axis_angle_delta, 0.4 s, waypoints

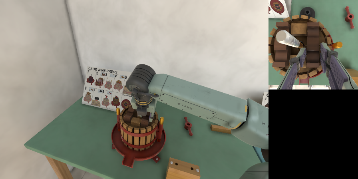R 664 104 236, 44 0 -90, 0 -100 0, 34. Base. Camera 242 27 615, 82 26 -51, 30 -95 0

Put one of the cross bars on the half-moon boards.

position: -1.2 -3.8 2.1; rotation: 0.01 0.82 0.57 0.9
